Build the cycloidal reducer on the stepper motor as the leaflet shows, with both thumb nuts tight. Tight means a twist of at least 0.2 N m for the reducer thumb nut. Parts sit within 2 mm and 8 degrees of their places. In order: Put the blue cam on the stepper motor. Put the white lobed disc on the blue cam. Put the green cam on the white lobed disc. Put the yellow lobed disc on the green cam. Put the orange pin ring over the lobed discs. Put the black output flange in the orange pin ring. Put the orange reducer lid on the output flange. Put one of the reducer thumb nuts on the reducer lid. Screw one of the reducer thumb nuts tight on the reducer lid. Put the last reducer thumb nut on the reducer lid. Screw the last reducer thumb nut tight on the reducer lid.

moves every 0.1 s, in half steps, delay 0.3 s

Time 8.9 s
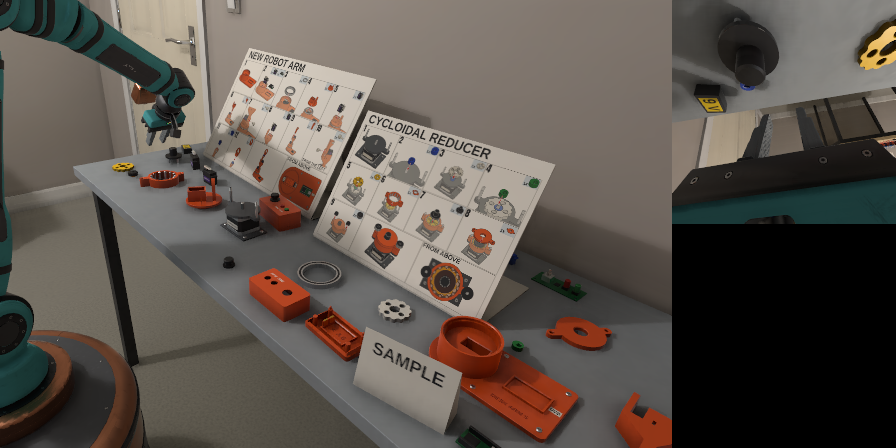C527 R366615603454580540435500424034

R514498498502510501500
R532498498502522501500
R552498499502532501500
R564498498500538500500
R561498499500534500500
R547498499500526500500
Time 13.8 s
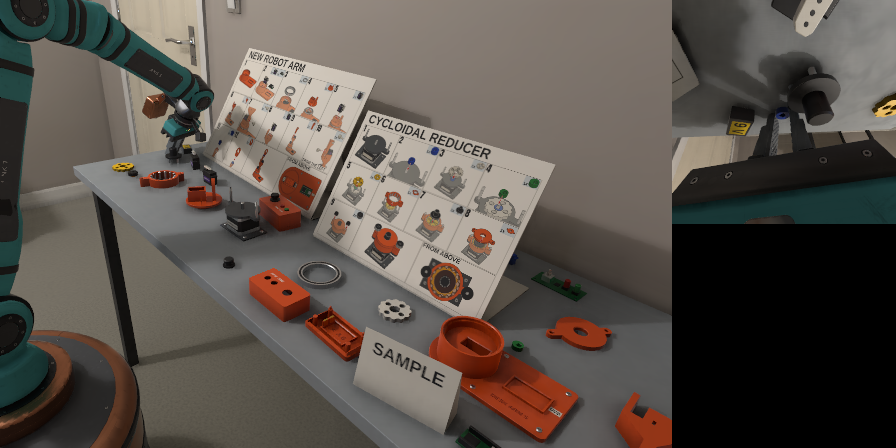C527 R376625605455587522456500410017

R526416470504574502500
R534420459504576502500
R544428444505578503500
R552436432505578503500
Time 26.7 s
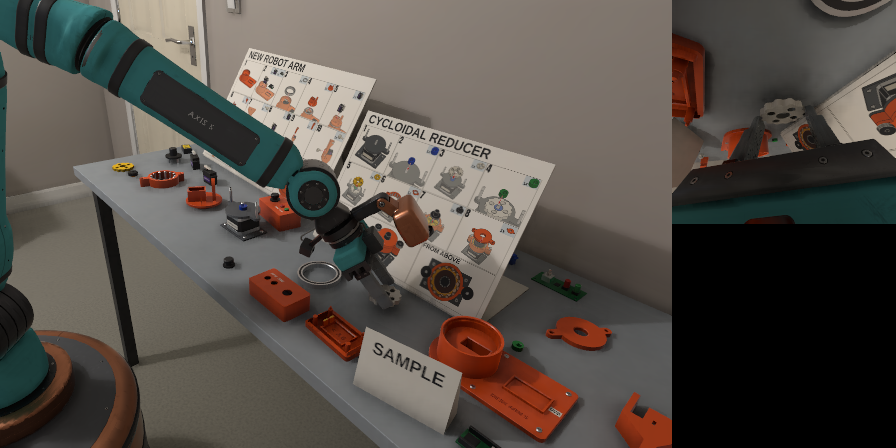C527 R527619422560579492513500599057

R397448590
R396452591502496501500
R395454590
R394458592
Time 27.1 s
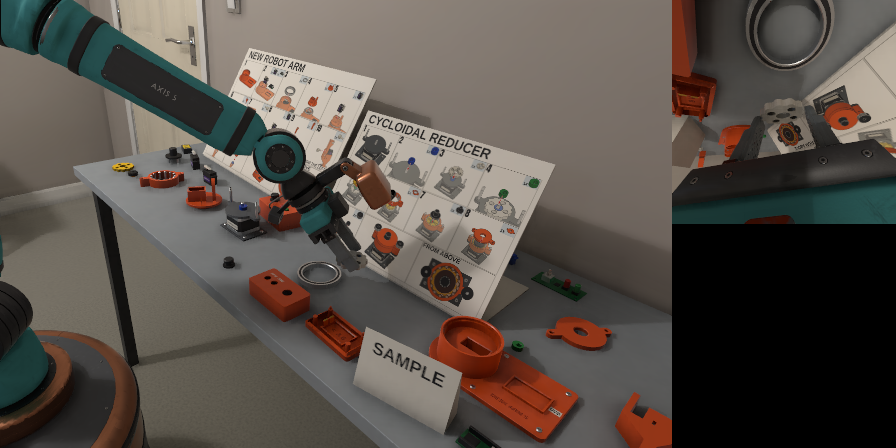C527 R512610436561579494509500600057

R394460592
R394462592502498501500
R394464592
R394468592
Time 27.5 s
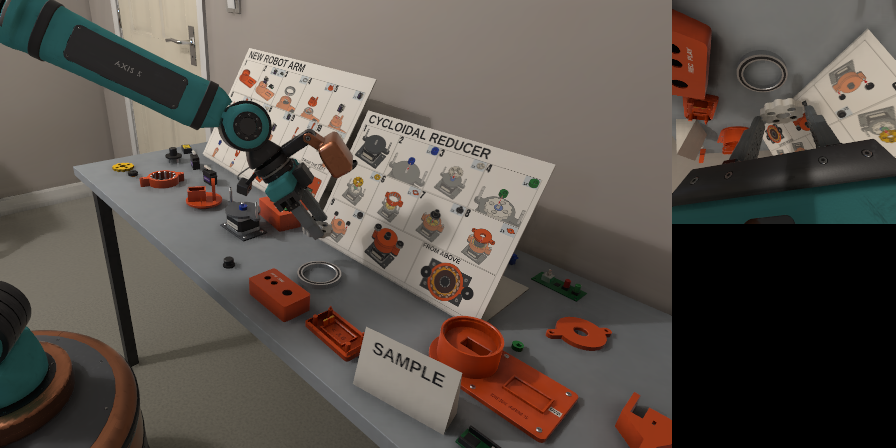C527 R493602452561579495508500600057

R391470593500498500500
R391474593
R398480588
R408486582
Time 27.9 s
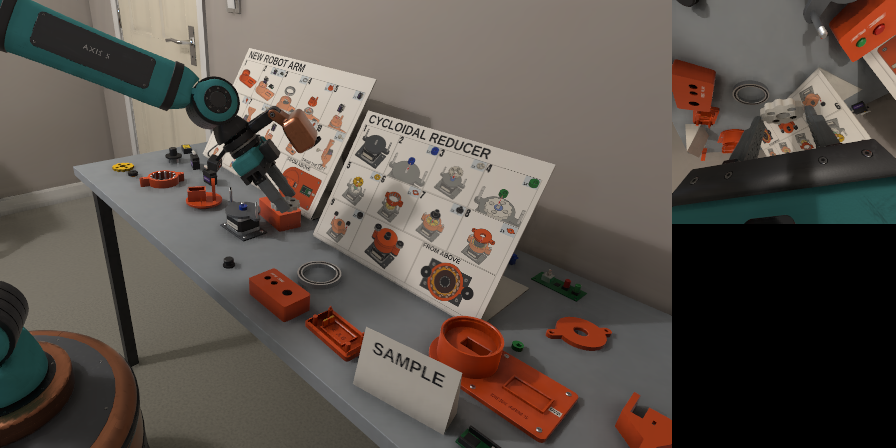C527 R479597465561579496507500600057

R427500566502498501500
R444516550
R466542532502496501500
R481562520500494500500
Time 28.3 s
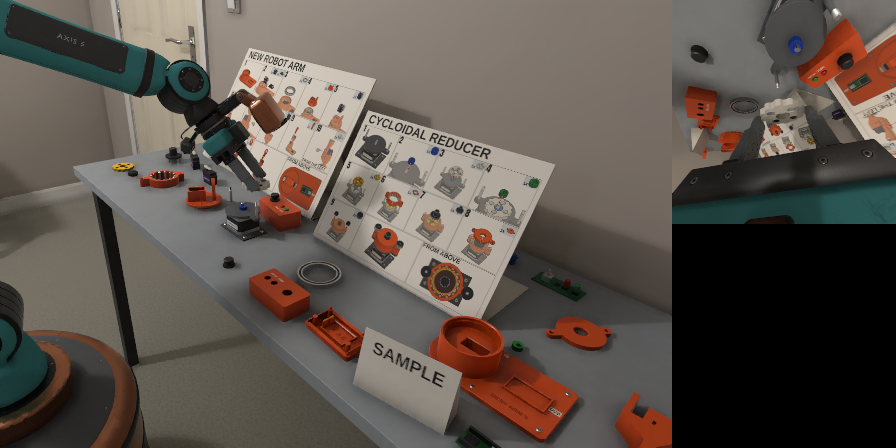C527 R462594479561579496507500600057

R491566509501494498500
R496554503
R497532501
R498514499
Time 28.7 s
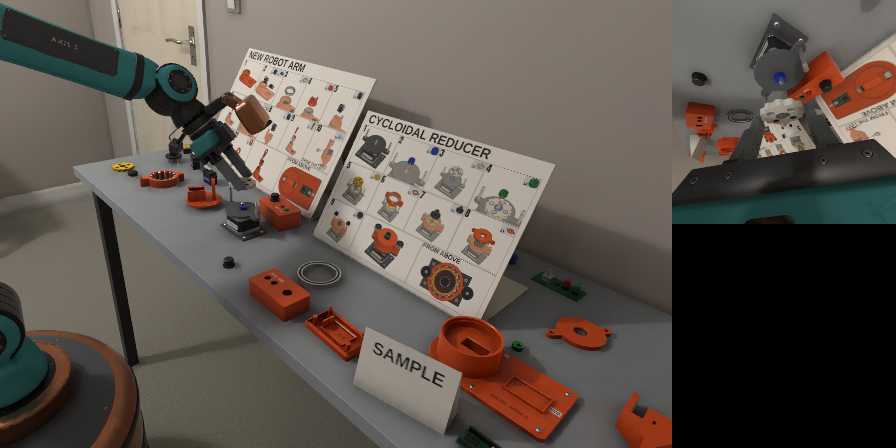C527 R455599486561579497505500600057

hold
hold
hold
hold
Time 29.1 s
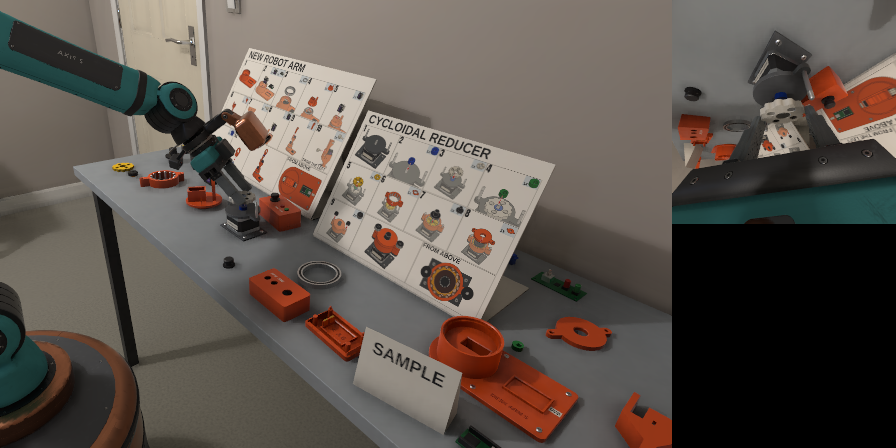C527 R455606487562579499503499600057

hold
R500506500
R500512500499498502500
R502518501
R500518500
R501516498
R499514497
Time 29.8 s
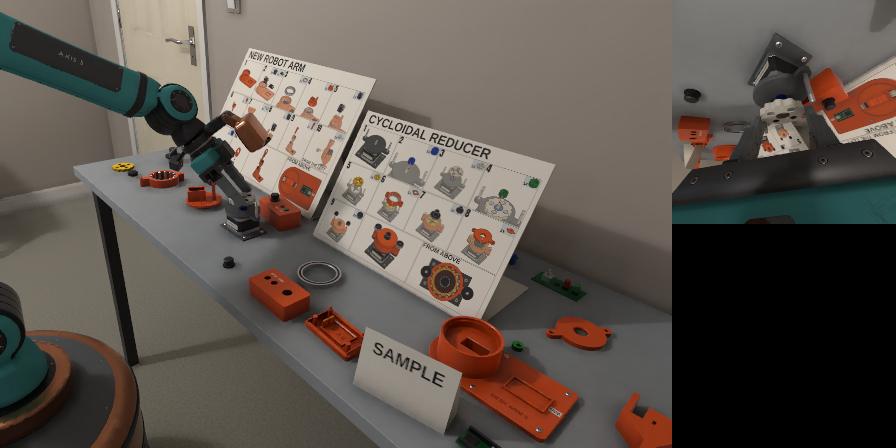C527 R455607487562579499503499600057

R501514498
R500514500
hold
R498504499
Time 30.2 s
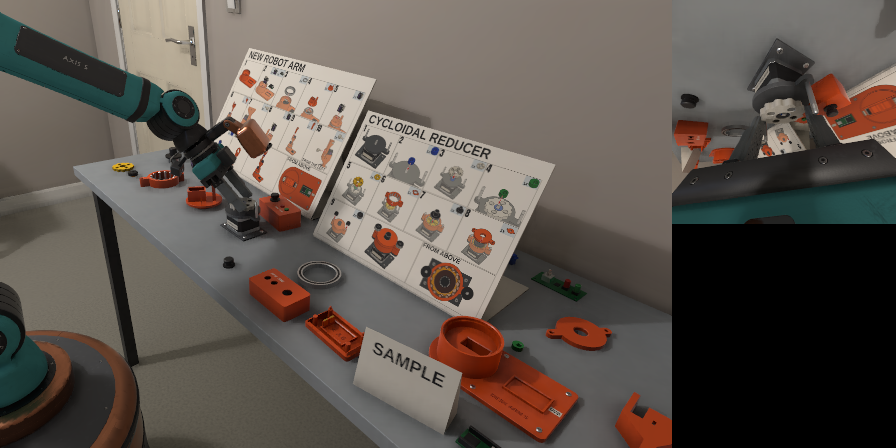C527 R455610487561579499502500600057

hold
hold
hold
hold
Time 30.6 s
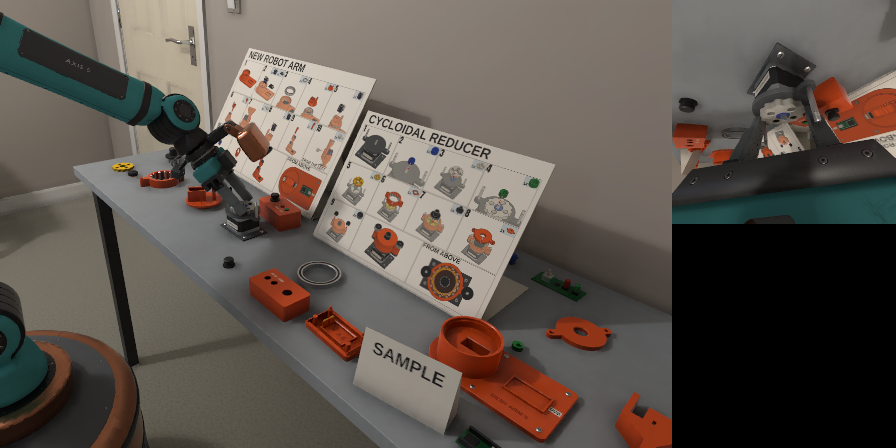C527 R455612487561579499502500600057

hold
R498500499500502500510
hold
hold
R498500499500500500500
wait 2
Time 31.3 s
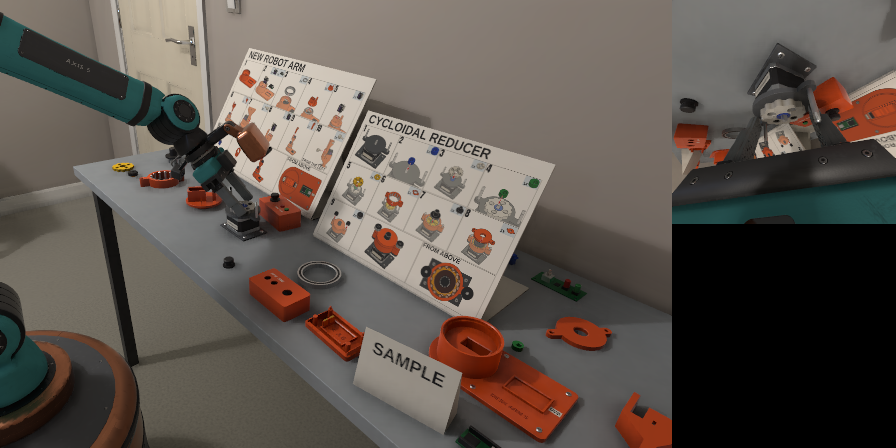C527 R455612487561579498503500600067

R503476495500506500500
R511452487500512500467
R533426470500514500500
R558416451
R583424432500502500500
R601438423500494500500
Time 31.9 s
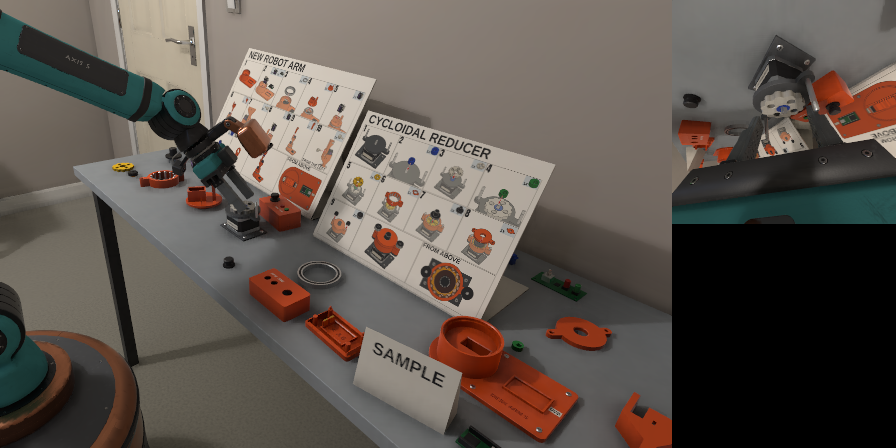C527 R456608486561579496506500600051

R612456415498488499500
R618466411498486499500
R622474409499486497500
R622480409499486497500
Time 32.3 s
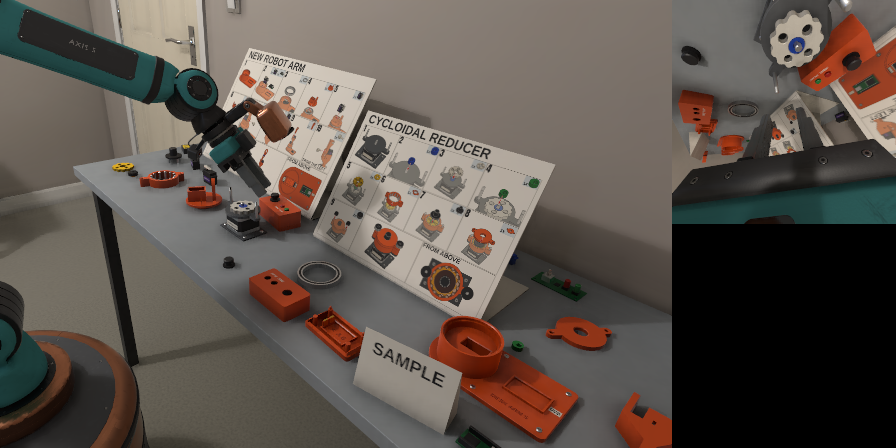C527 R469597476560580496507500600034

R623484409499488497500
R624486412
R626486413
R626486413
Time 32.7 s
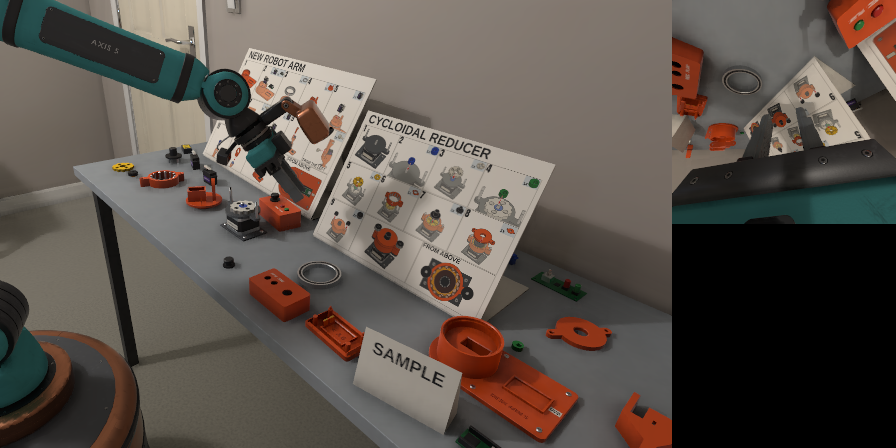C527 R491593460561580501498500600034

R626486413
R626488413
R625490415500500500500
R625492415500498500500
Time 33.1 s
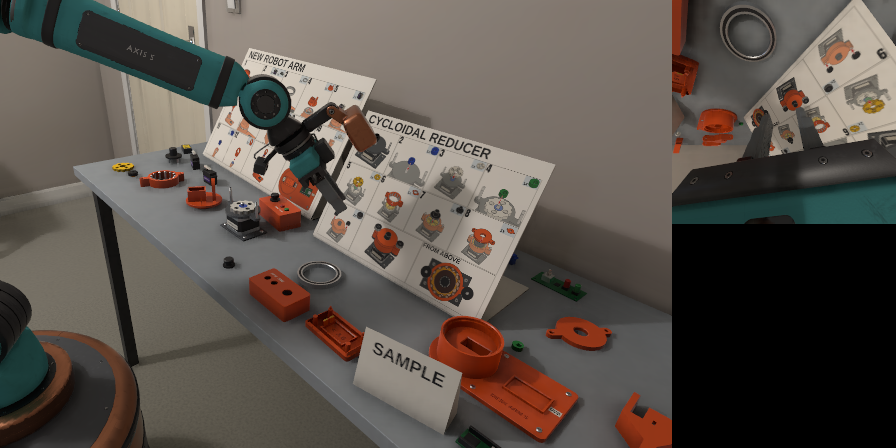C527 R509591449561579502497500600034

R624496417500496500500
R624498417500492500500
R624502417499486502500
R622504416499480502500
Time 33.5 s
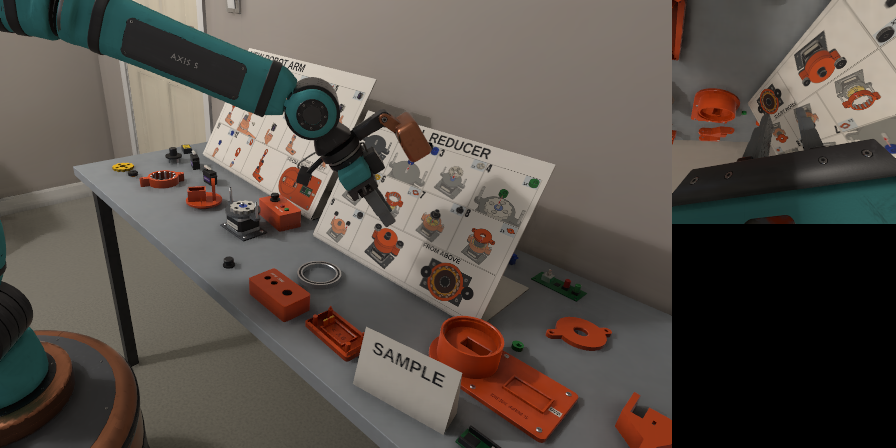C527 R530590435560580502496500600034

R622510416500470504500
R620516417499460506500
R615528417497452510500
R608540418496448513500
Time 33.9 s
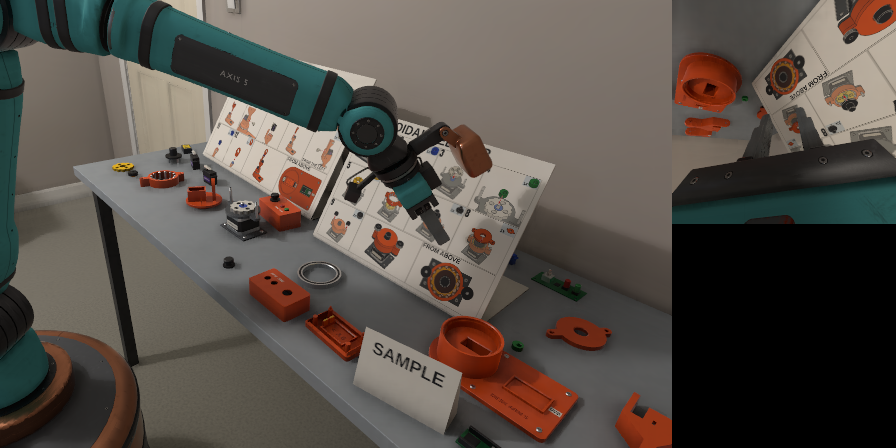C527 R550591422558581507488500599034

R596560418491454522500
R583578423487464531500
R561592436482486540500
R539596453480506544500
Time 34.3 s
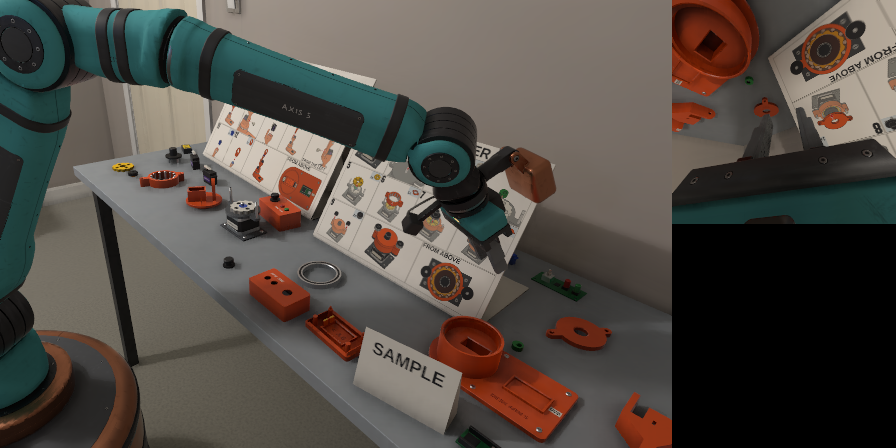C527 R569596409549585519463500593034

R517578470481520538500
R504556482486524529500
R498530490491518518500
hold
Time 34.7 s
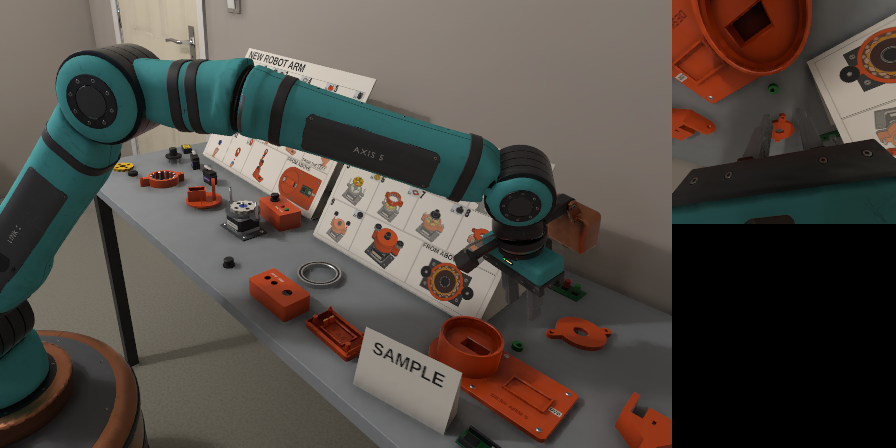C527 R579611399528595515456499590034

hold
hold
hold
hold
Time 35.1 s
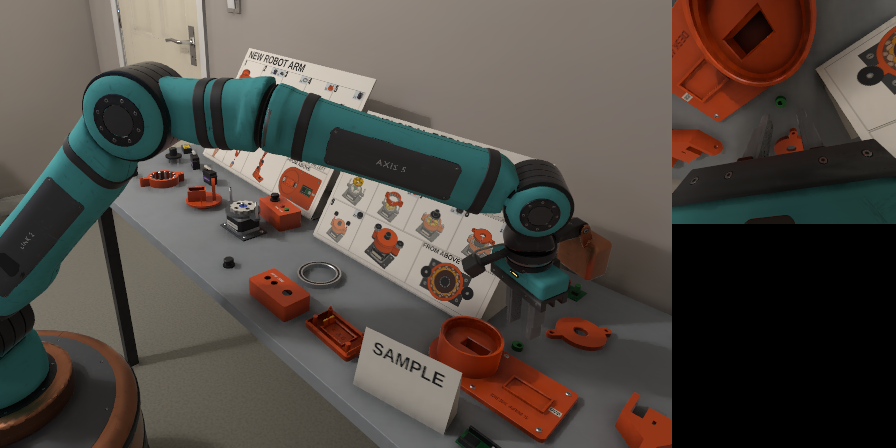C527 R579617397519598508464500593034

hold
R499510497
R500524496
R500538496
R501542498
R500536500
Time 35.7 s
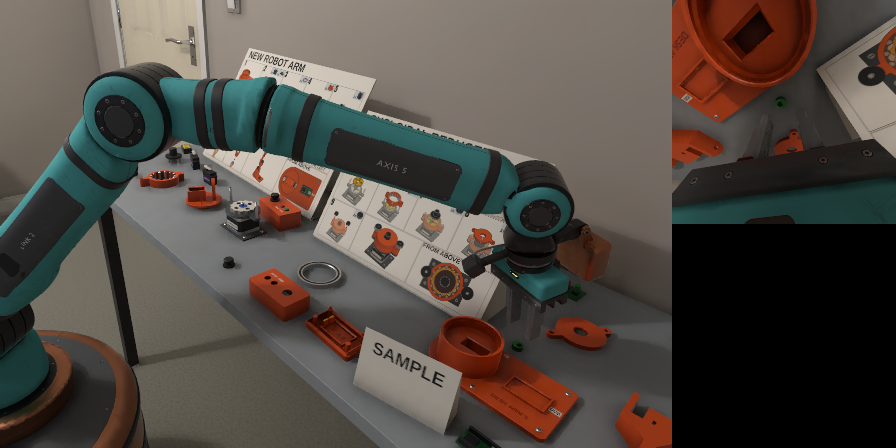C527 R579617397519598507464500593034

R500526500
R498514499
hold
hold
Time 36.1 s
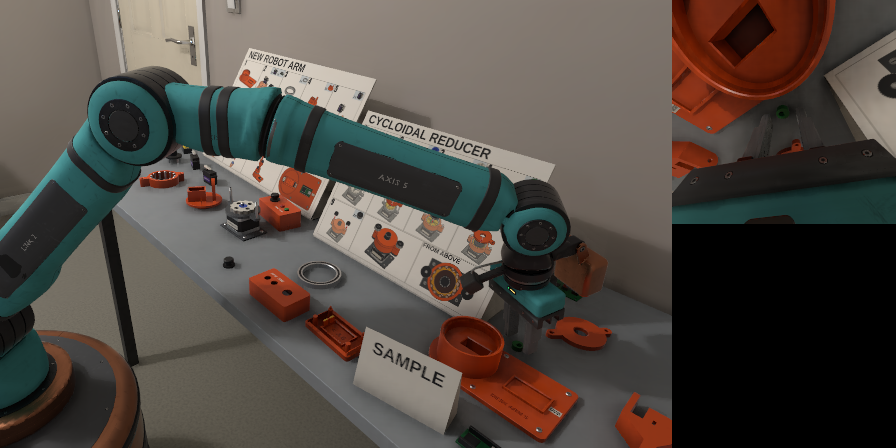C527 R580624397519598507464500593034

hold
R498496499499500497466
hold
hold
R498496499500500500500
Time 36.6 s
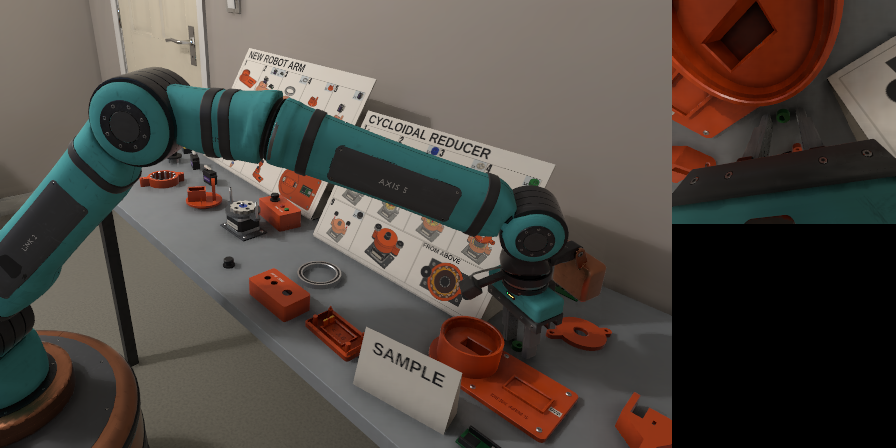C527 R580626397519598507464500593034

hold
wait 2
R497474501501498498500
R497446501503498495500
R496408504504496491500
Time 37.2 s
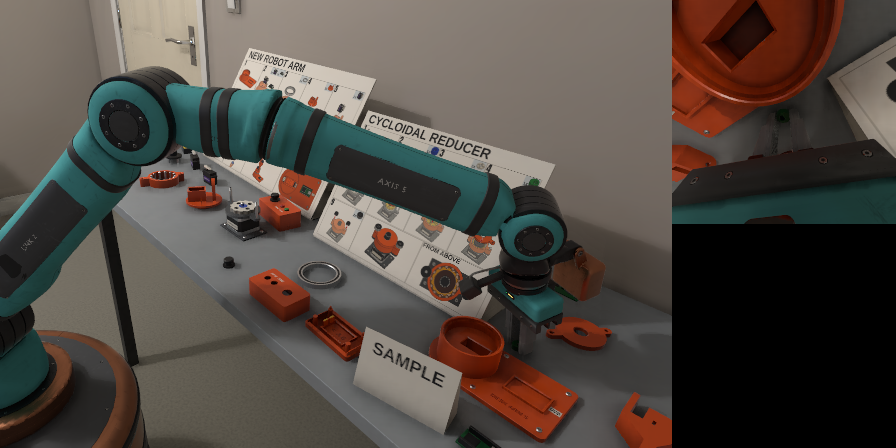C527 R580626397520598507464500593017

R492380507505496489500
R487364513506494487500
R479354521505494485500
R464358531505494485500
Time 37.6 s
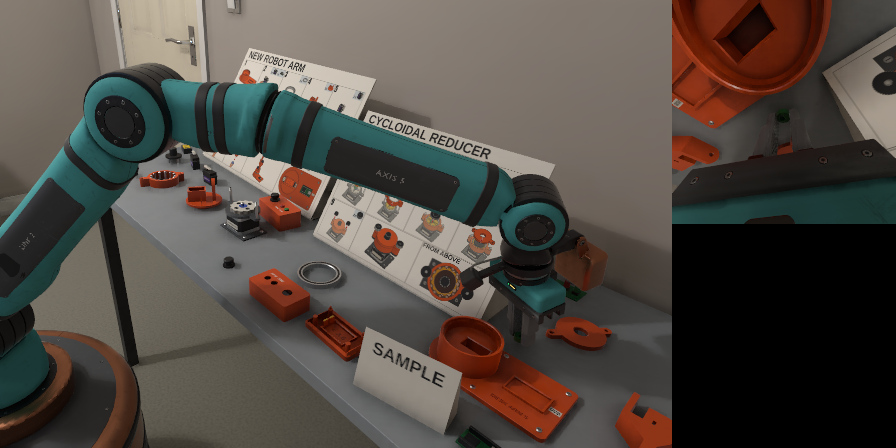C527 R580620397522597508463500593017

R452364543505494485500
R434382556507494486500
R419402569506496487500
R404428580505496489500
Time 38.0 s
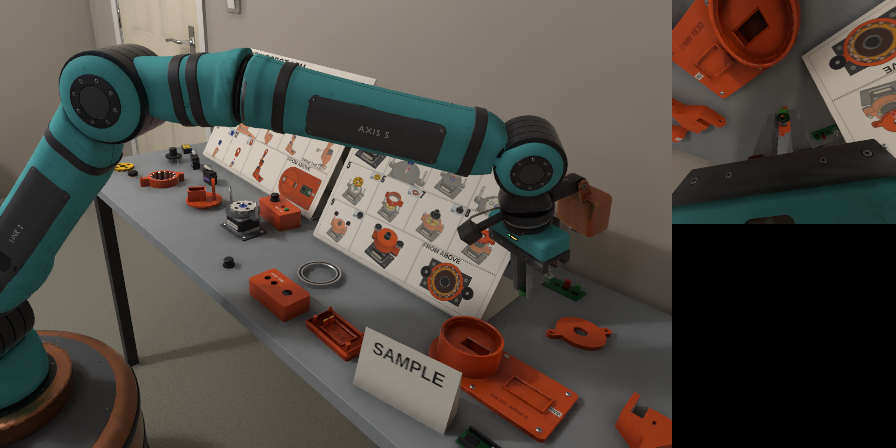C527 R577598400529595512460500592017

R394454588504498491500
R387480591
R385500592504500497500
R385514592504498497500
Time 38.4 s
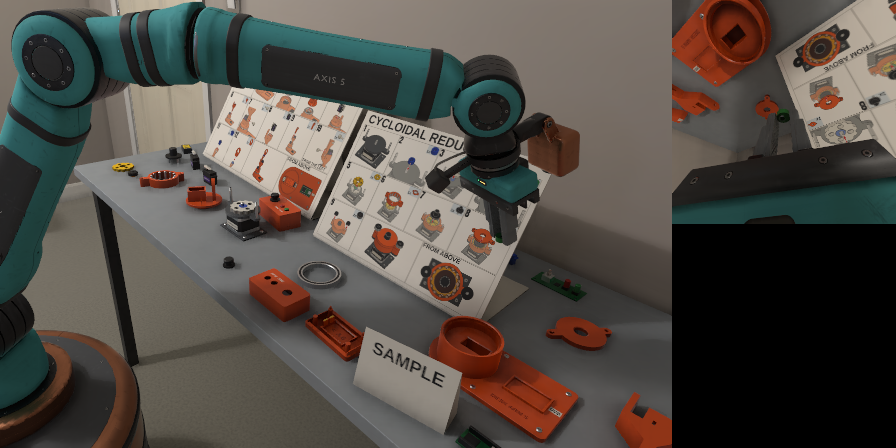C527 R566581410535592516458501591017

R384524590
R385532588
R385536588500500500500
R385536588
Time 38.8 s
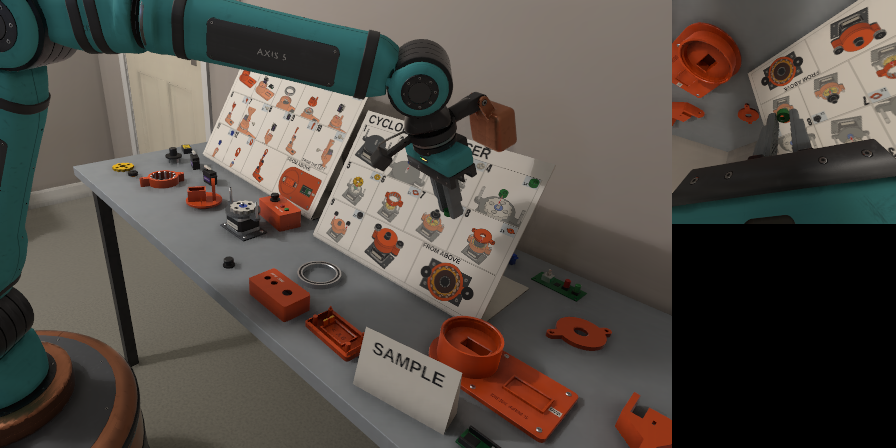C527 R548580425538591517458500591017

R383534587
R379526585
R378518584
R375508581
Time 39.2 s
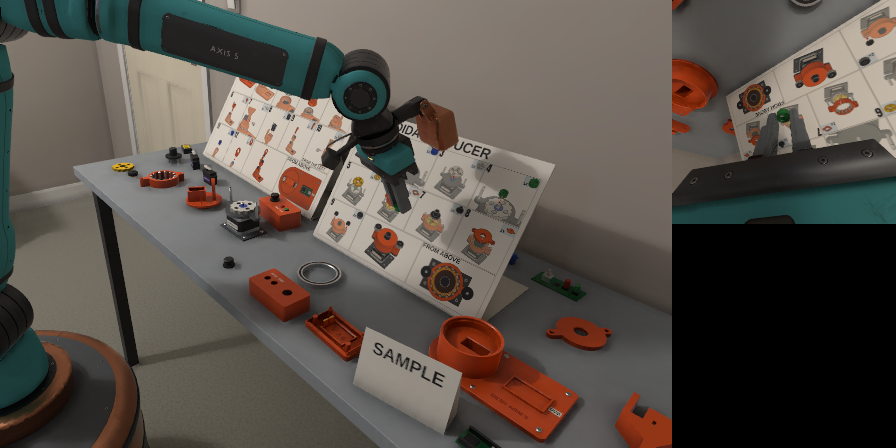C527 R530586439539591518457501590017

R373500580502498501500
R372494577501496503500
R370492576
R370498576500496504500
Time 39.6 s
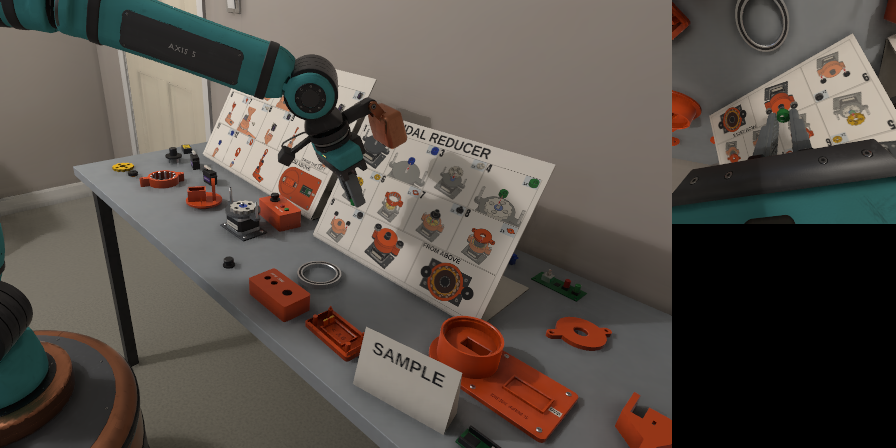C527 R511590453538591517457501590017

R370504576499498506500
R370514576496498507500
R373522575496496509500
R376534574495494511500
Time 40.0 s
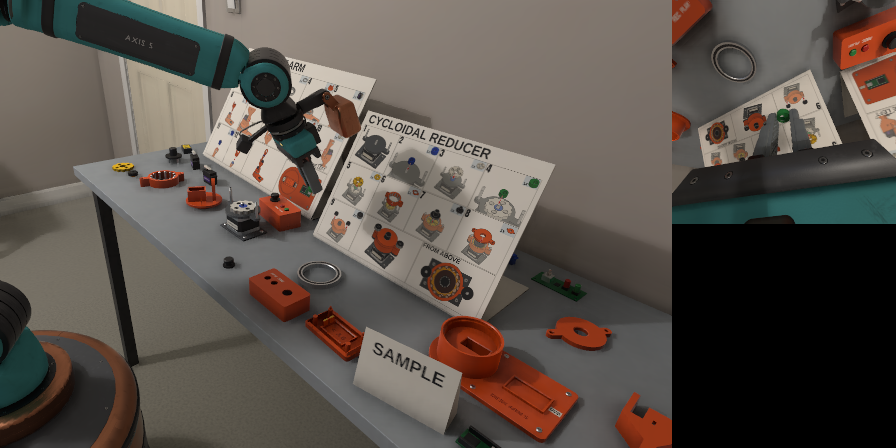C527 R491590466537591518456500590017

R379544572496492513500
R393554563494488517500
R411560549490486520500
R439558532490486520500
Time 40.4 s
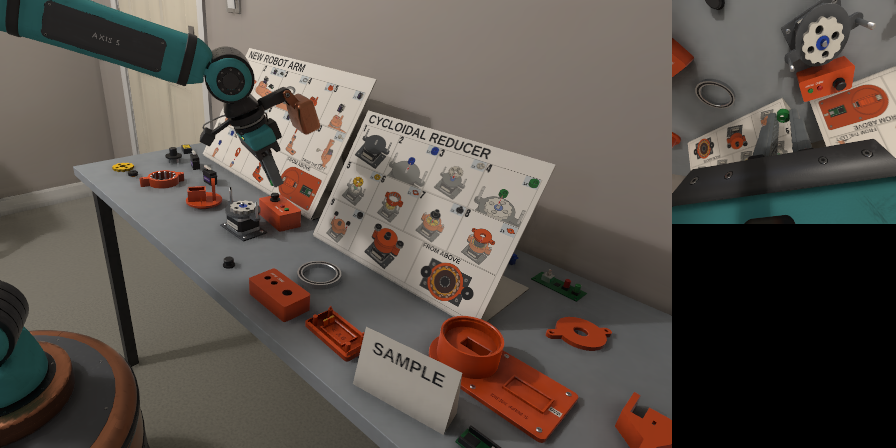C527 R471593478534593516454501589017

R462550517491488518500
R483532507494492513500
hold
hold
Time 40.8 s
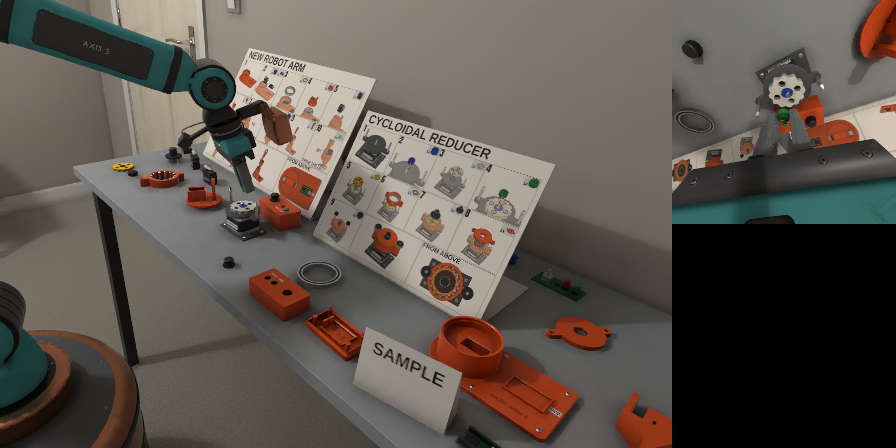C527 R456602487524596513449501586017

hold
hold
hold
hold
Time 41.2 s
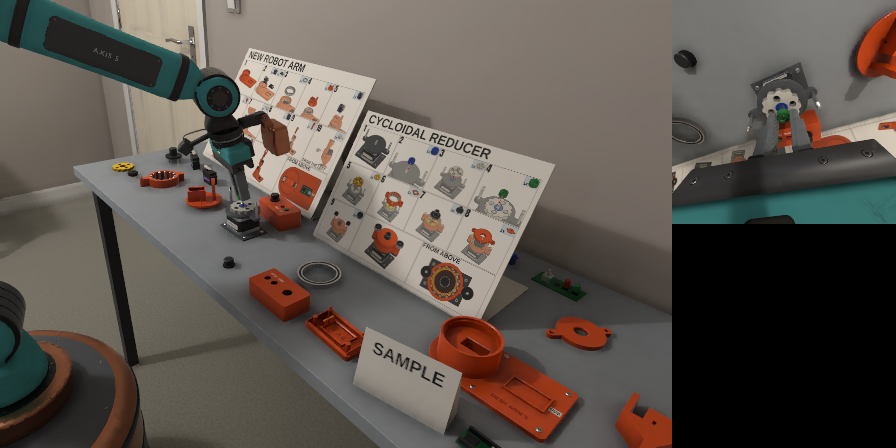C527 R454607488518598511446500584017

R499504502
R499512502
R499516502499500502500
R499516502
R497514501
R498514499
R498510499
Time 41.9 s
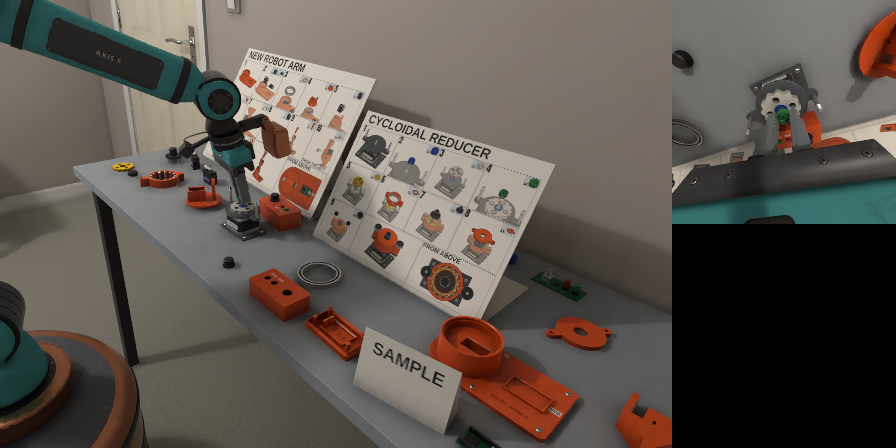C527 R454609488518598511446500584017

R498508499
hold
hold
hold
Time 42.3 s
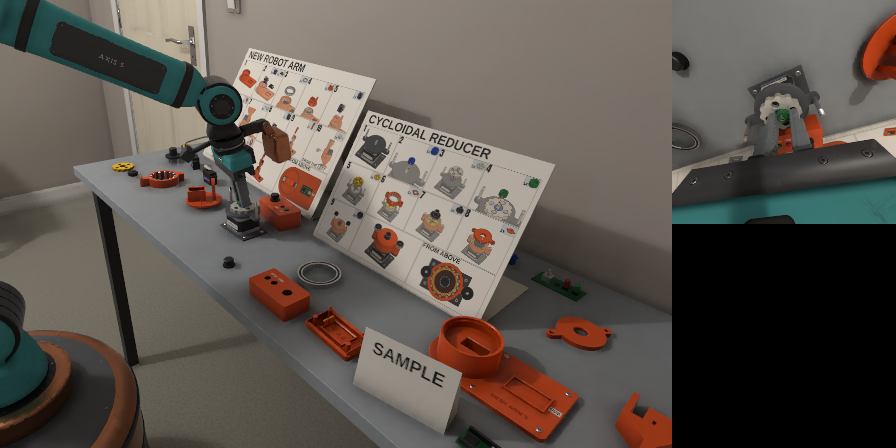C527 R454611488517598511446500584017

hold
hold
R498500499500500500510
hold
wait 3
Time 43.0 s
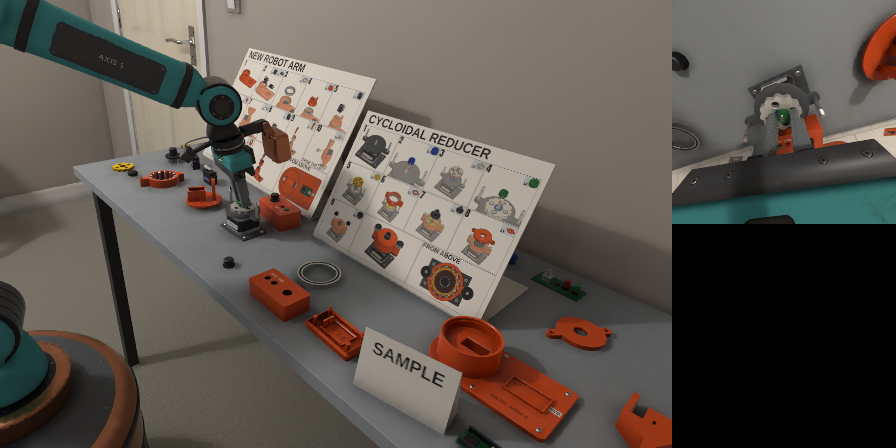C527 R454611488517598511446500584027

hold
R496476503504496496500
R488452510508490488500
R469430527514478480500
R446424547520468474540
R419438569523460471540
R400458584525458472535
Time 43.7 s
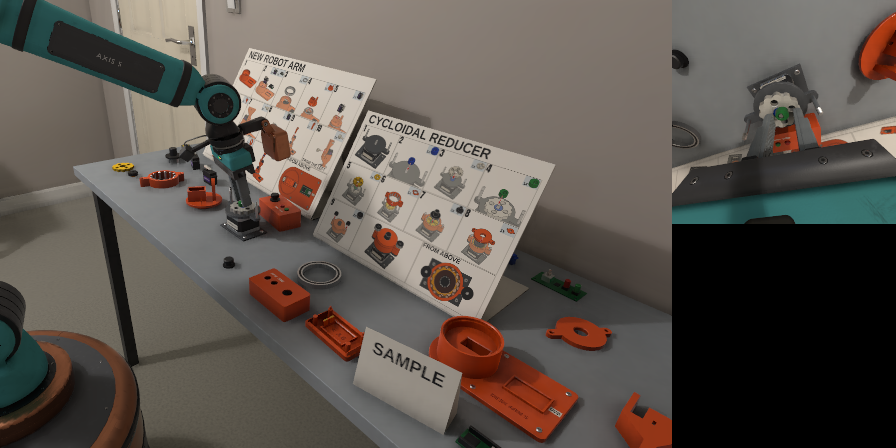C527 R454609489519597513444500583027

R387478593525460477500
R381492599522462482500
R378500600520464487500
R378506600515468492500
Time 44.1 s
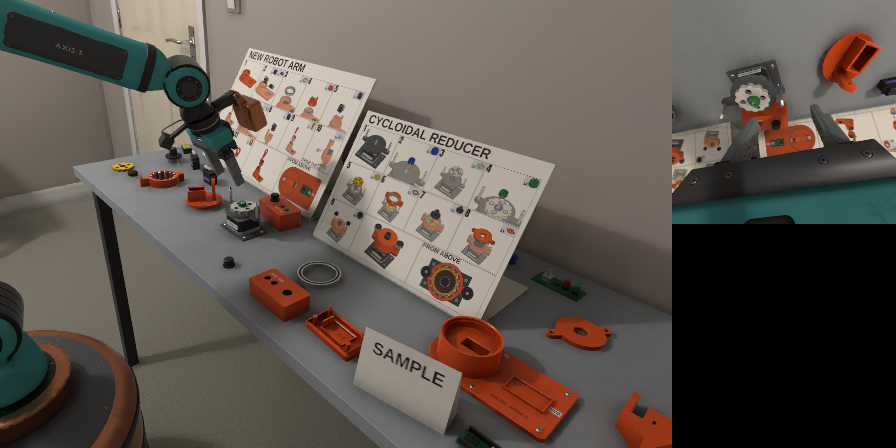C527 R441598500530591530427501569074

R379510599513470496500
R379512599511472496500
R379514599510474498500
R378516598508476497500
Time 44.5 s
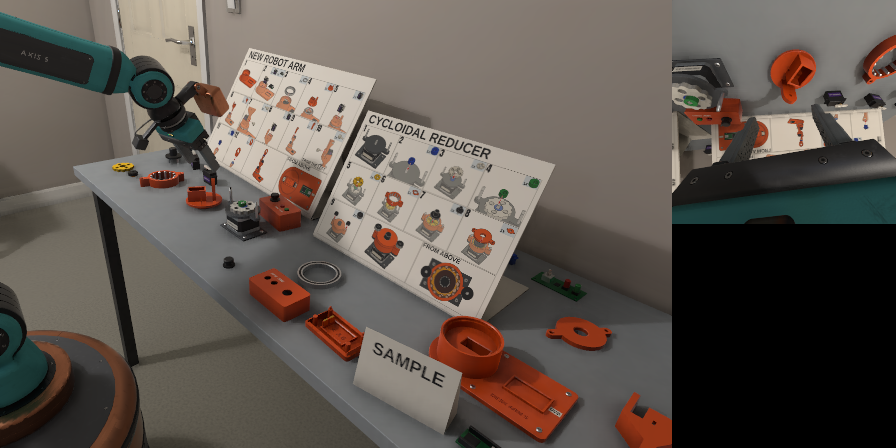C527 R424598514530585543417501555074

R378518598507478499500
R376518597507478499500
R376520597506478501500
R375522594504478500500
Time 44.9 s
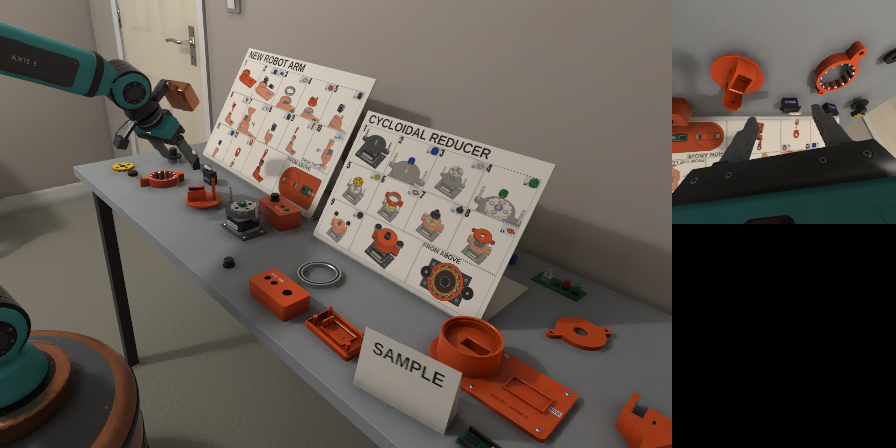C527 R406600529525582551410501543074

R375524594504480500500
R376524592504480500500
R376528592504480502500
R378530589504480502500
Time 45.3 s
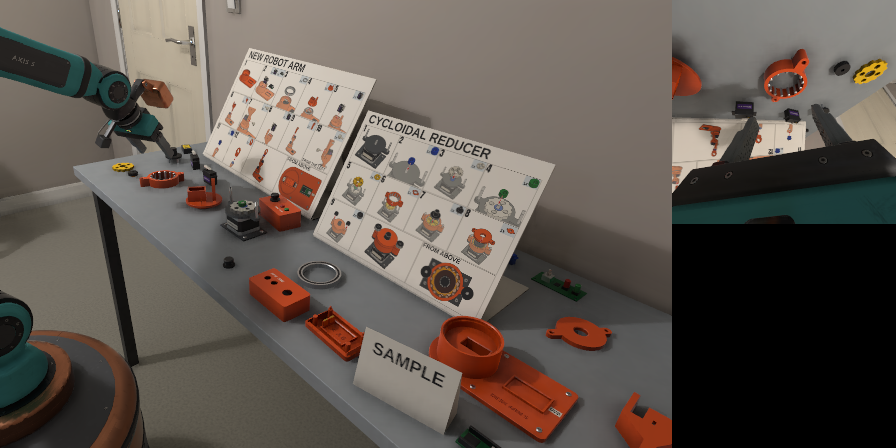C527 R386604545520581556405501532074

R386534582504480502500
R400534571504482502500
R425534552501484503500
R450532533499488502500
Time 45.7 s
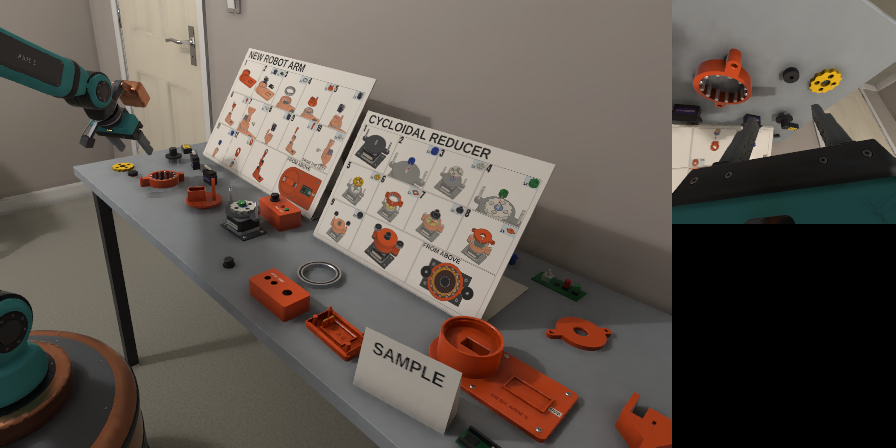C527 R365609561514580559402501521074

R473522518
R487512507
hold
hold
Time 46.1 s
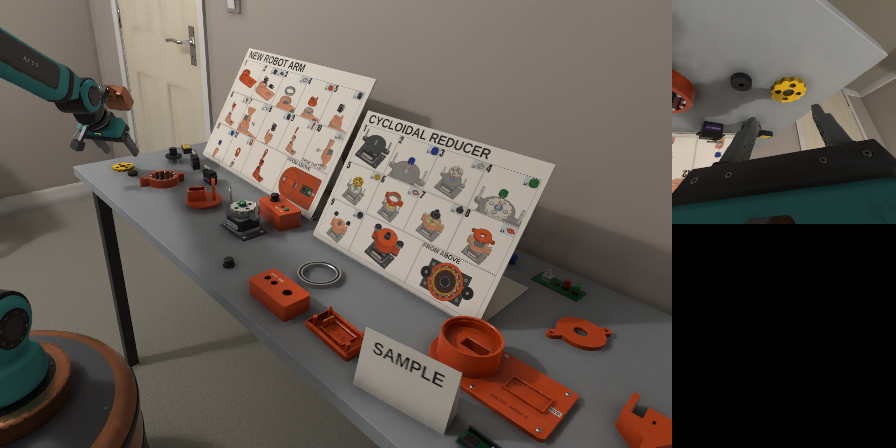C527 R353614569509580560401501513074

hold
hold
hold
hold
hold
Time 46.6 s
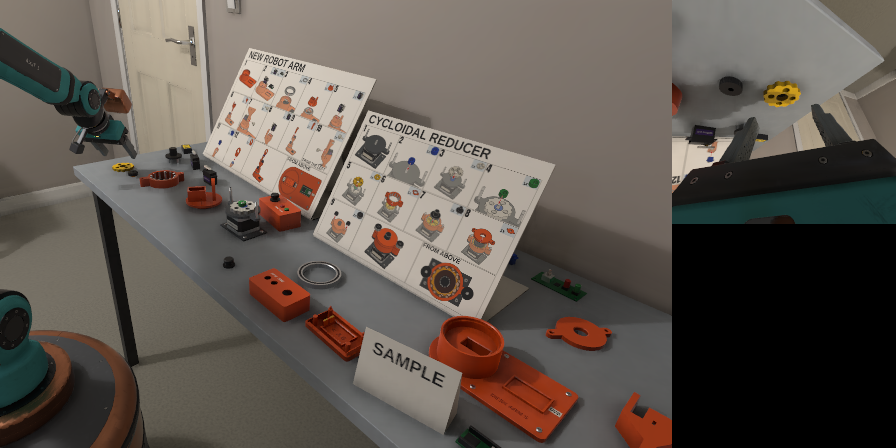C527 R352616570508580560401500512074

R501498498
hold
hold
R501498498
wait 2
R500510504
R498524513500498500500
R500538518
R500542518
R501538512
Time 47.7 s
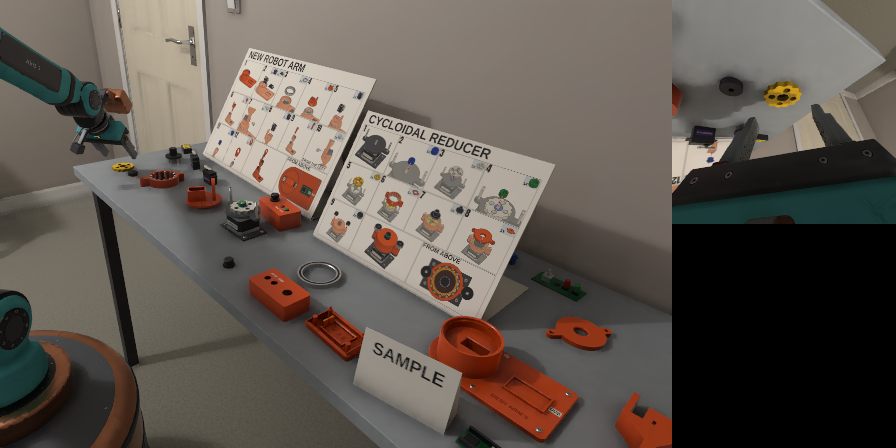C527 R352617571508580560401500512074

R500528504502500501500
R500518500
hold
hold
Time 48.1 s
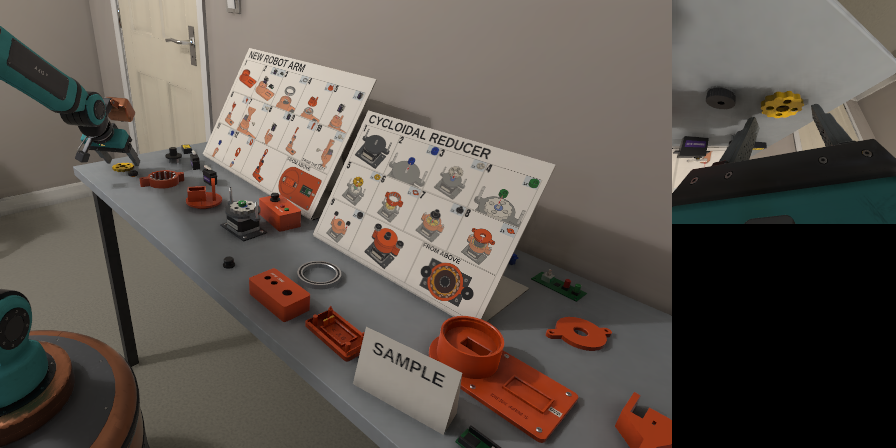C527 R352623573507580560401500511074

hold
R500496500500500500460
R500496500500500500460
R500498500500500500460
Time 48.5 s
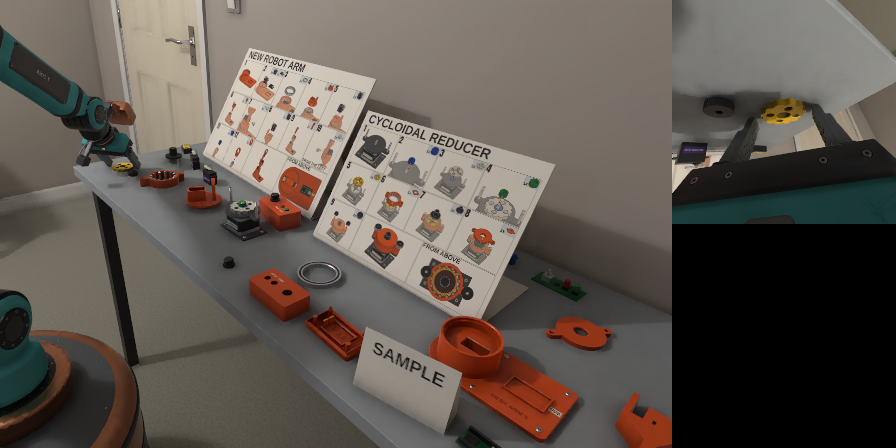C527 R353625573507579560401500511074

R499498497500500500490
R499498497500500500490
R499498497500500500490
hold
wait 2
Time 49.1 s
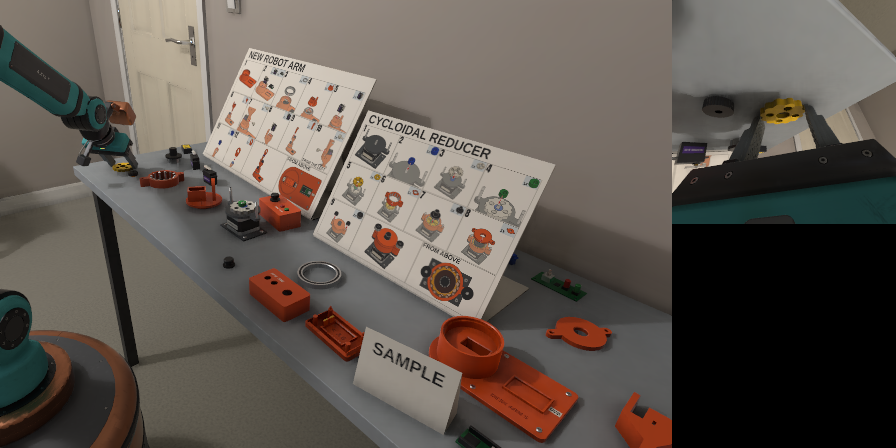C527 R352625574507580560401500511057

hold
R513482488500502500500
R528466476500504500500
R554448453502512501500
R578442434503518499500
R596442418503524499500
R605444411501528498500
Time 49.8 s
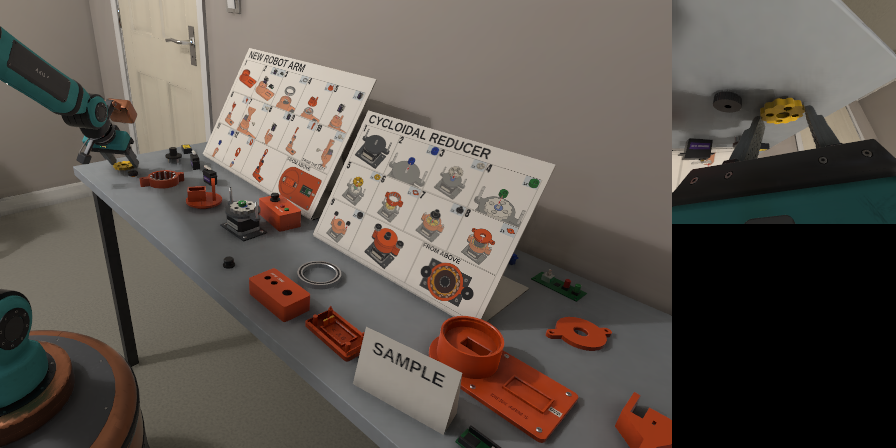C527 R355622572507580560401500513057

R611448408501532498500
R613450407501534498500
R614452405501536498500
R614456405499538497500
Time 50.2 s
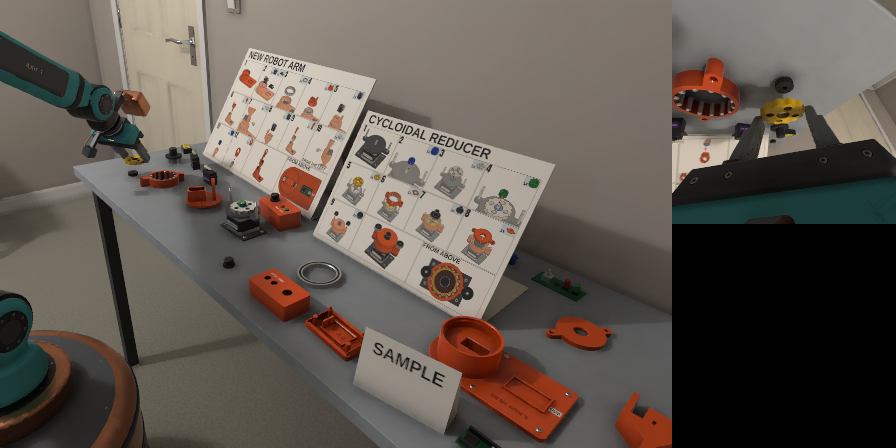C527 R372612558516579560404499527057

R617460404499542497500
R619462405498546499500
R620464403498550499500
R622466402498556499500
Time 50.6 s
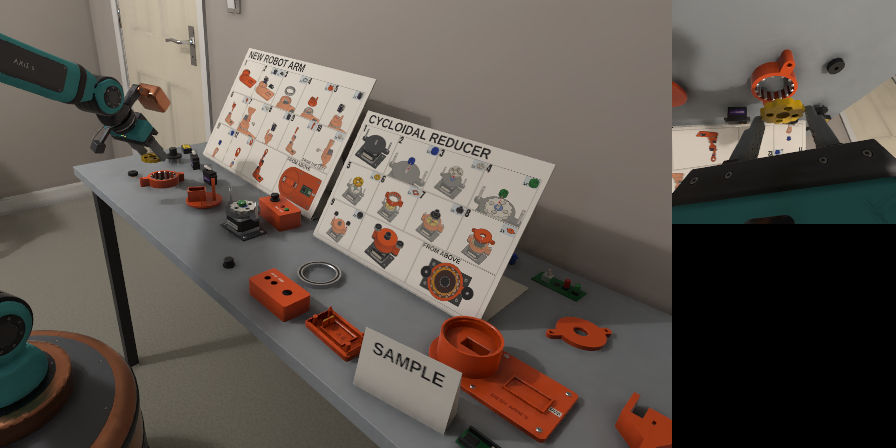C527 R388606545526578556410499543057

R623470401496562498500
R624470399497568496500
R624470399500574496500
R622466398501578494500
